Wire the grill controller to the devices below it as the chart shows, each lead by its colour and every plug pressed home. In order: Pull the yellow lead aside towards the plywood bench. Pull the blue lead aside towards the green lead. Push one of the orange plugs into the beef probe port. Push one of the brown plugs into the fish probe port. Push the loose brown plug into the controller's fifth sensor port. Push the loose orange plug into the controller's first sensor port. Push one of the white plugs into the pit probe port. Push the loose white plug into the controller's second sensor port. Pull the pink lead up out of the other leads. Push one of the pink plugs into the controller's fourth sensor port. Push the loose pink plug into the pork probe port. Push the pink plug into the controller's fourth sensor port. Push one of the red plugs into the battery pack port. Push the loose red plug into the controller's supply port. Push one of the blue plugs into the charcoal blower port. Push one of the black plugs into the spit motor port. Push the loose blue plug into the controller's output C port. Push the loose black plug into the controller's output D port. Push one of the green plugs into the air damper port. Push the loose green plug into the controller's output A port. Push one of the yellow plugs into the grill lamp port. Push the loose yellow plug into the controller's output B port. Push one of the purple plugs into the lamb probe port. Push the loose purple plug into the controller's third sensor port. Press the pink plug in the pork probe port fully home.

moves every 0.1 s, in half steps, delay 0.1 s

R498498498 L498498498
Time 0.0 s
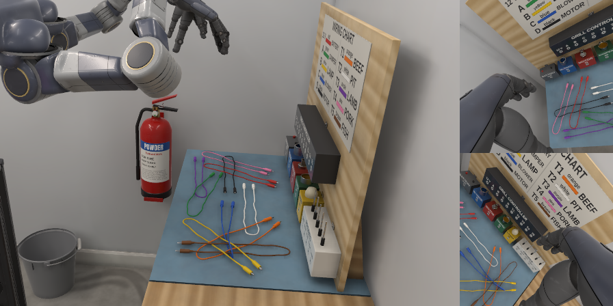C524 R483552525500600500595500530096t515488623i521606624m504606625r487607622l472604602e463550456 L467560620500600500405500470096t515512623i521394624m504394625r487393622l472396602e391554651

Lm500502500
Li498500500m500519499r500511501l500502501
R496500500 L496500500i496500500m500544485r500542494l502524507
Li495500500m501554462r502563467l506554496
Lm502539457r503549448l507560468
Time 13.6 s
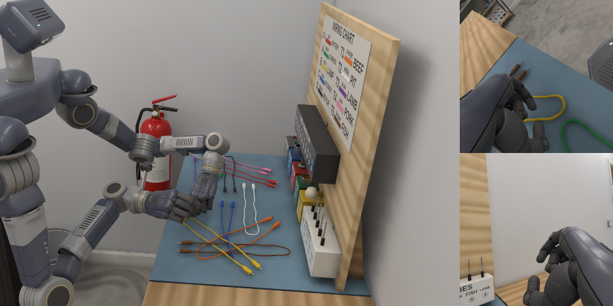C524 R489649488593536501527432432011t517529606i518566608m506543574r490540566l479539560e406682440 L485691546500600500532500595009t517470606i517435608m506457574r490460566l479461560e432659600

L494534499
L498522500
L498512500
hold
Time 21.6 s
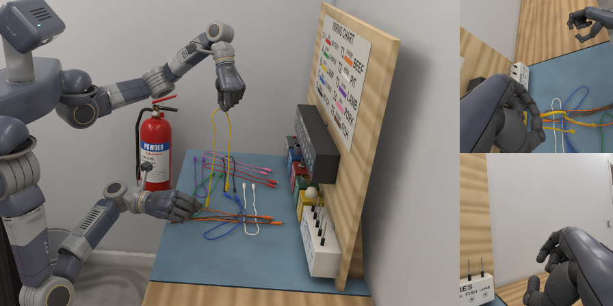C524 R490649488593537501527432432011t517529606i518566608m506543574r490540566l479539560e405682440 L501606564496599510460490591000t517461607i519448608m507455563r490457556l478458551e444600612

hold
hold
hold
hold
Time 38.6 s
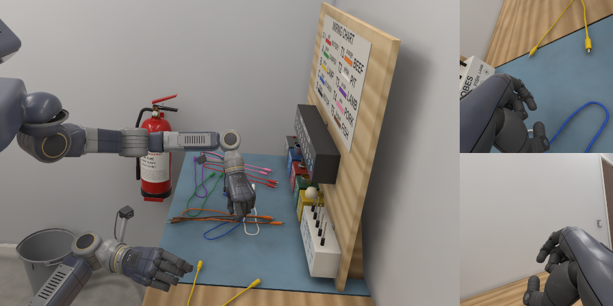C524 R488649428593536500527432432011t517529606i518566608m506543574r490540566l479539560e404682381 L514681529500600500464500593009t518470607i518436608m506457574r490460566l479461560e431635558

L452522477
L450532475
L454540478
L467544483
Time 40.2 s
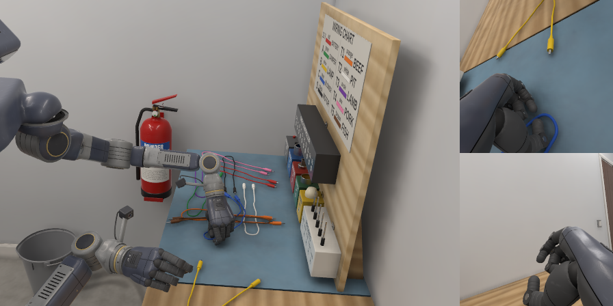C524 R488649428593536500527432432011t517529606i518566608m506543574r490540566l479539560e404682381 L500698522500600500464500593002t518466606i518440607m506457574r490460566l479461560e418647560

Lt500499500i501504501
Lt500498500i501504501
Lt500497500i501504501
Lt500497500i500505500
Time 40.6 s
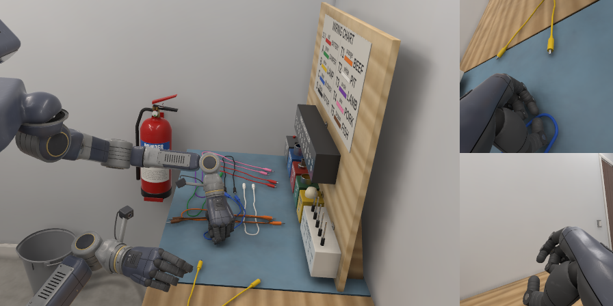C524 R488649428593536500527432432011t517529606i518566608m506543574r490540566l479539560e404682381 L500698522500600500464500593000t518464606i519445608m506457574r490460566l479461560e418647560

Lt500497500
L496500500t500496500i500504500
L494492495
L493480487t500495499i501505498
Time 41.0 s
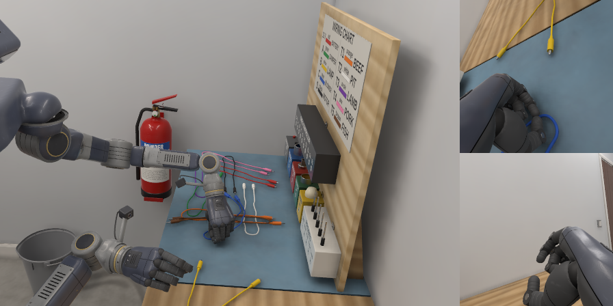C524 R488649428593536500527432432011t517529606i518566608m506543574r490540566l479539560e404682381 L500697522500600500464500593000t517462607i519448609m506457574r490460566l479461560e418647560

L492464479t501495497r500500499l500500499
L488450473t501488493i502511493m500500497r500500497l501500498
L487436467500494500500t503483488i504516488l501500497
L489424463502490500500t503481487i504517487m500500497r500500497e505468514
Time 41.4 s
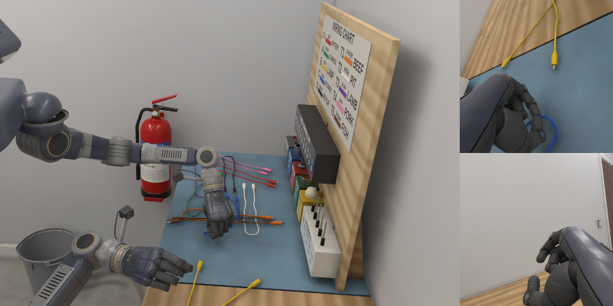C524 R488649428593536500527432432011t517529606i518566608m506543574r490540566l479539560e404682381 L498689517500600500464500593000t518461608i520448609m507457573r490460564l479461558e418645561

L493414463504486502500m500500497r500500497l501500497e513456515
L493406463504484502500m500500497r500500497e519454512
L495402463502486502500m500500497r500500497l500500498e523450508
L497402466502486502500m500500497r500500497l500500498e528444505
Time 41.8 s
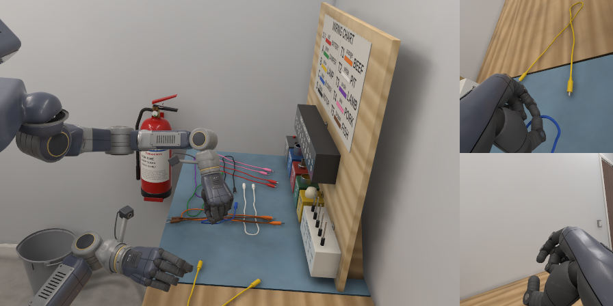C524 R488649428593536500527432432011t517529606i518566608m506543574r490540566l479539560e404682381 L496670510499600503454497589000t517461607i519449608m507457569r490460561l479461555e420637565

L499400470502486502500m500500497l500499498e528440503
L500398474502484500500m500500497r500499498l500499498
L502398476502484502500m500500497
L502398476502486502500m500499498r499499498l500499499e533432489
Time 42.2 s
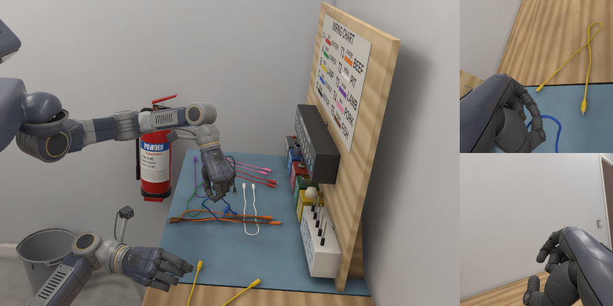C524 R488649428593536500527432432011t517529606i518566608m506543574r490540566l479539560e404682381 L497648504497600504444495583000t517461607i519449608m507457565r490460558l479460553e425624565

L504398480504486502500r499499499l500499499e527424490
L503398484504484502500m500499499
L503402486502484502500r500498499l500499499
L503410488502486502500
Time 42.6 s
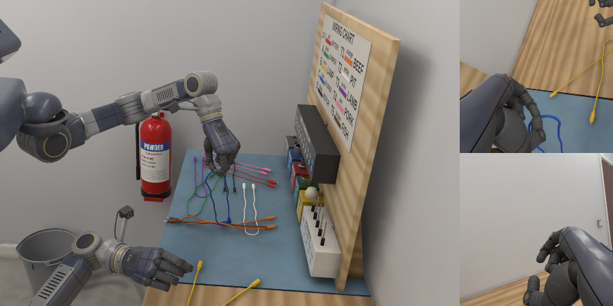C524 R488649428593536500527432432011t517529606i518566608m506543574r490540566l479539560e404682381 L498626500495600505435493575000t517461607i519449608m507455563r490459557l478459552e431608563

L501420492502488502500e522456476
L501434494502488500500e529478473
L500448496502490500500e528496475
L498462498502492502500e524498478
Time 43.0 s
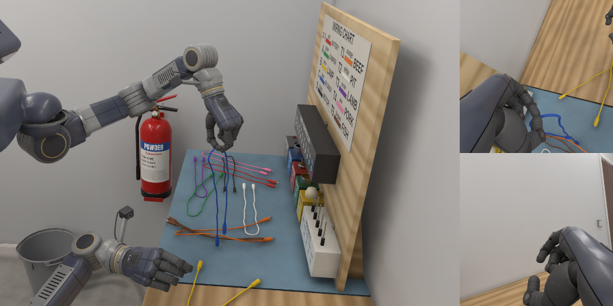C524 R488649428593536500527432432011t517529606i518566608m506543574r490540566l479539560e404682381 L499610499493600506428491569000t517461607i519449608m507455563r490457556l478458551e436599558

L498480498e513498487
Le507504495
hold
hold
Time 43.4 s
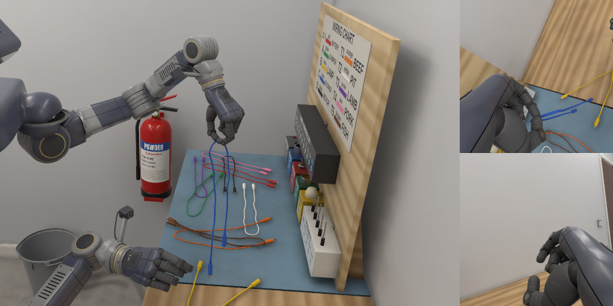C524 R488649428593536500527432432011t517529606i518566608m506543574r490540566l479539560e404682381 L499606499492599506426490567000t517461607i519449608m507455563r490457556l478458551e439599555

hold
hold
hold
hold
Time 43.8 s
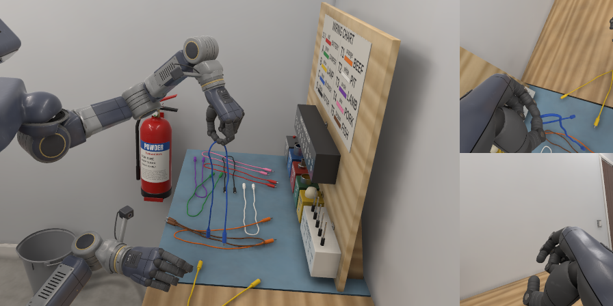C524 R488649428593536500527432432011t517529606i518566608m506543574r490540566l479539560e404682381 L499606499492599506426490567000t517461607i519449608m507455563r490457556l478458551e439599555

hold
hold
hold
hold
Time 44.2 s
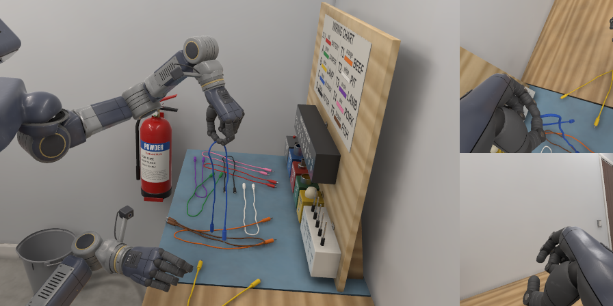C524 R488649428593536500527432432011t517529606i518566608m506543574r490540566l479539560e404682381 L499606499492599506426490567000t517461607i519449608m507455563r490457556l478458551e439599555

hold
hold
hold
hold
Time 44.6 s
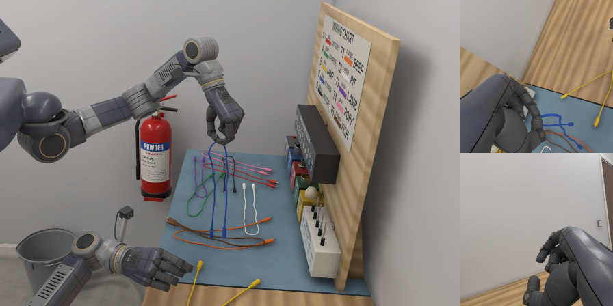C524 R488649428593536500527432432011t517529606i518566608m506543574r490540566l479539560e404682381 L499606499492599506426490567000t517461607i519449608m507455563r490457556l478458551e439599555

hold
hold
hold
hold
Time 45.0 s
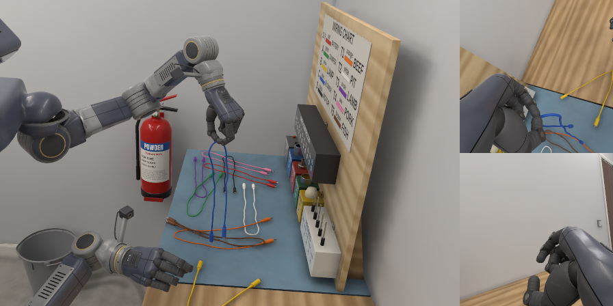C524 R488649428593536500527432432011t517529606i518566608m506543574r490540566l479539560e404682381 L499606499492599506426490567000t517461607i519449608m507455563r490457556l478458551e439599555

hold
hold
hold
hold
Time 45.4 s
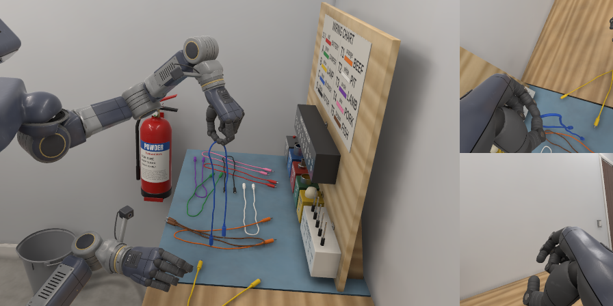C524 R488649428593536500527432432011t517529606i518566608m506543574r490540566l479539560e404682381 L499606499492599506426490567000t517461607i519449608m507455563r490457556l478458551e439599555

hold
hold
hold
hold
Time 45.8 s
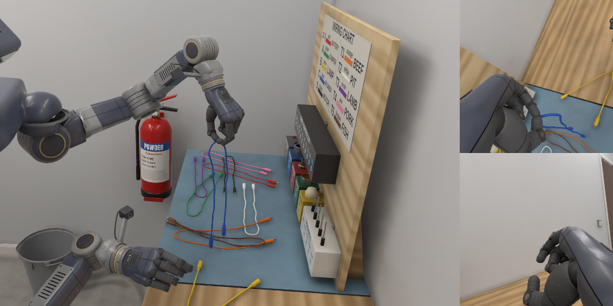C524 R488649428593536500527432432011t517529606i518566608m506543574r490540566l479539560e404682381 L499606499492599506426490567000t517461607i519449608m507455563r490457556l478458551e439599555

hold
hold
hold
hold
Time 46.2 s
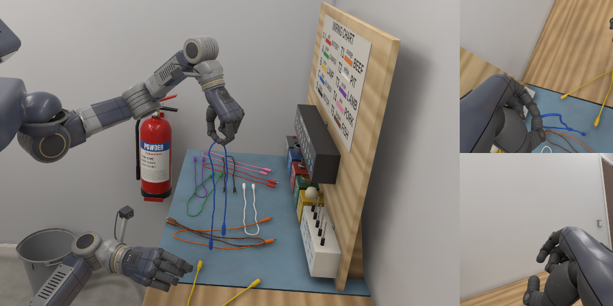C524 R488649428593536500527432432011t517529606i518566608m506543574r490540566l479539560e404682381 L499606499492599506426490567000t517461607i519449608m507455563r490457556l478458551e439599555

hold
hold
hold
hold
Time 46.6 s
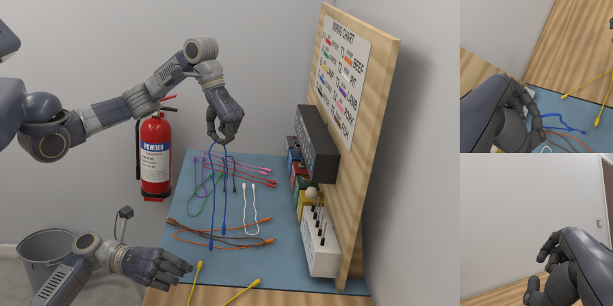C524 R488649428593536500527432432011t517529606i518566608m506543574r490540566l479539560e404682381 L499606499492599506426490567000t517461607i519449608m507455563r490457556l478458551e439599555

hold
hold
hold
hold
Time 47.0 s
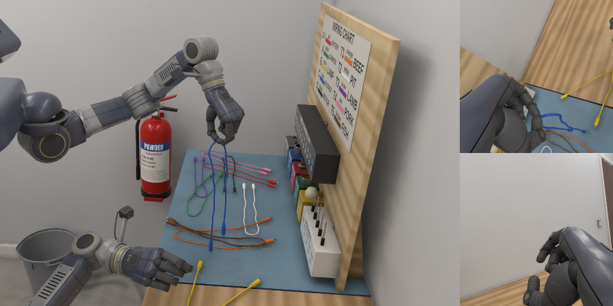C524 R488649428593536500527432432011t517529606i518566608m506543574r490540566l479539560e404682381 L499606499492599506426490567000t517461607i519449608m507455563r490457556l478458551e439599555

hold
hold
hold
hold
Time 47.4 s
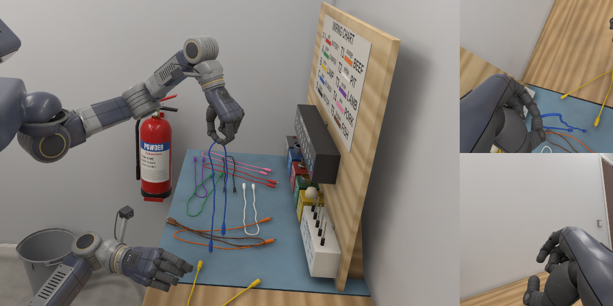C524 R488649428593536500527432432011t517529606i518566608m506543574r490540566l479539560e404682381 L499606499492599506426490567000t517461607i519449608m507455563r490457556l478458551e439599555

hold
hold
hold
hold
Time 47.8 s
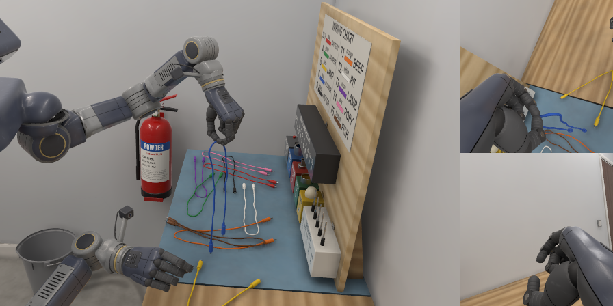C524 R488649428593536500527432432011t517529606i518566608m506543574r490540566l479539560e404682381 L499606499492599506426490567000t517461607i519449608m507455563r490457556l478458551e439599555

hold
Le515518489
Le526534480
Le528540475
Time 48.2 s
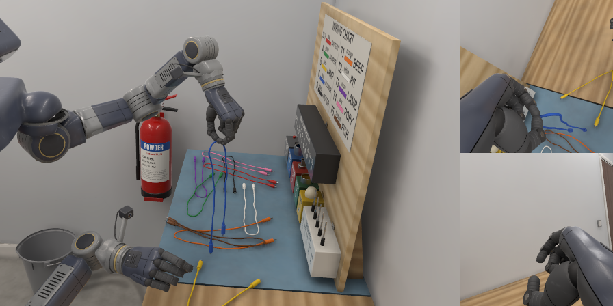C524 R488649428593536500527432432011t517529606i518566608m506543574r490540566l479539560e404682381 L499606499492599506426490567000t517461607i519449608m507455563r490457556l478458551e441601554

hold
hold
L496496500
hold
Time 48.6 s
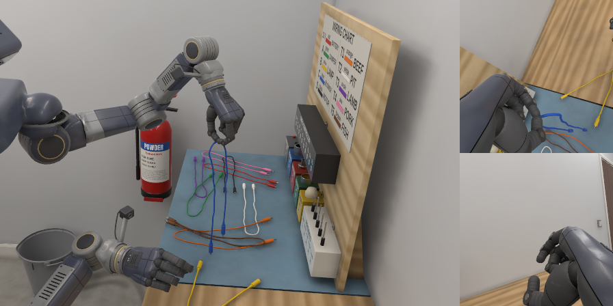C524 R488649428593536500527432432011t517529606i518566608m506543574r490540566l479539560e404682381 L499606499492599506426490567000t517461607i519449608m507455563r490457556l478458551e444606551

hold
hold
B500503500
B502509500
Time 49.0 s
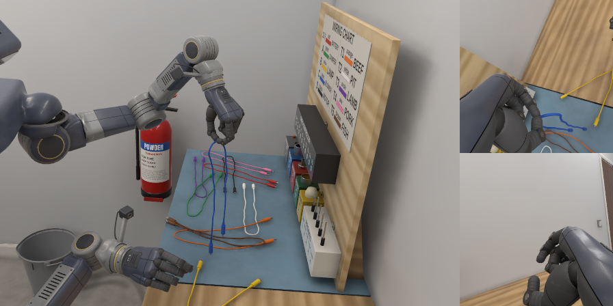C524 R488649428593536500527432432011t517529606i518566608m506543574r490540566l479539560e404682381 L499606499492599506426490567000t517461607i519449608m507455563r490457556l478458551e444606551

B504517500
B505526501
B507535501
B509542501
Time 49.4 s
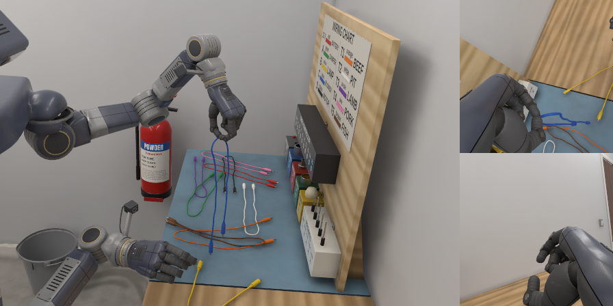C524 R490649436593536501527432431011t517529606i518566608m506543574r490540566l479539560e406682388 L501606507492599507426490567000t517461607i519449608m507455563r490457556l478458551e445606558

B510548500
B510553500
B511557501
B512561501
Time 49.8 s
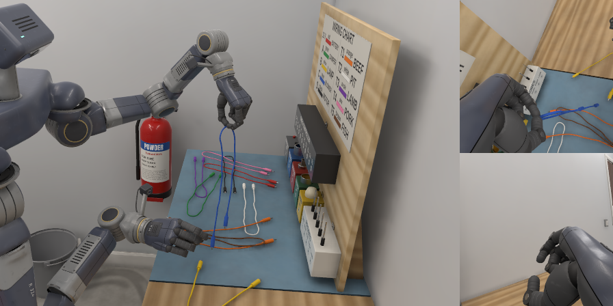C524 R495649458593536500527432432011t517529606i518566608m506543574r490540566l479539560e411682409 L506606530492599507426490567000t517461607i519449608m507455563r490457556l478458551e450606579

B513563501
B513565501
B513565501
B513563501
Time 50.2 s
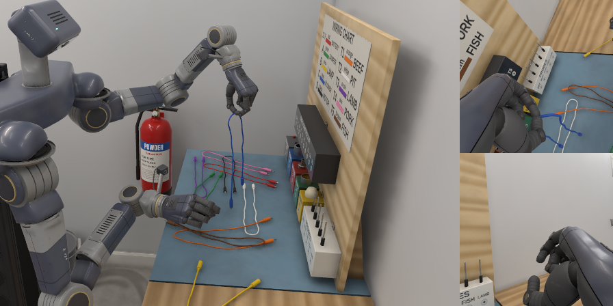C524 R502649487593536501527432432011t517529606i518566608m506543574r490540566l479539560e417682436 L512606559492599506426490566000t517461607i519449608m507455563r490457556l478458551e456606606

B513560501
B512557501
B510553501
B509547501
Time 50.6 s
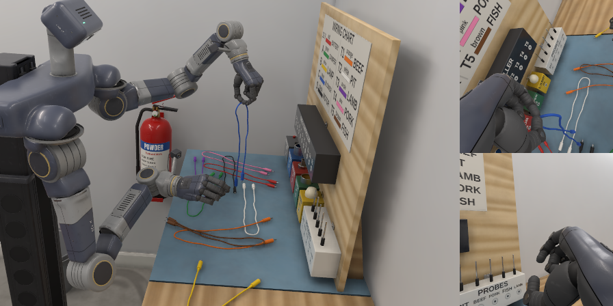C524 R508649514593536501527432432011t517529606i518566608m506543574r490540566l479539560e424682463 L518606585492599506426490566000t517461607i519449608m507455563r490457556l478458551e462606633

B508540500
B507532500
B505525501
B504517501
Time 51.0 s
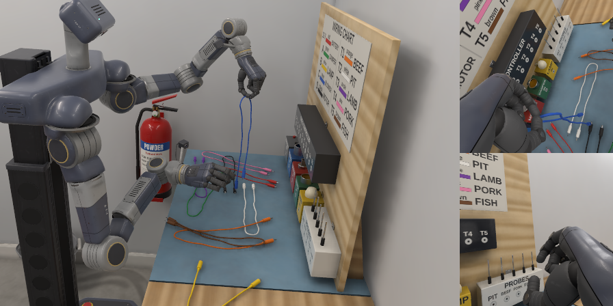C524 R512649531593536501527432432011t517529606i518566608m506543574r490540566l479539560e428682481 L521606602492599506426490566000t517461607i519449608m507455563r490457556l478458551e466606652

B502508500
hold
hold
hold
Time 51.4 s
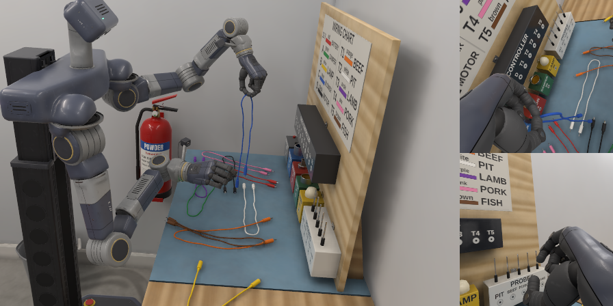C524 R512649533593536501527432432011t517529606i518566608m506543574r490540566l479539560e429682486 L522606605492599506426490566000t517461607i519449608m507455563r490457556l478458551e467606656

hold
hold
hold
hold
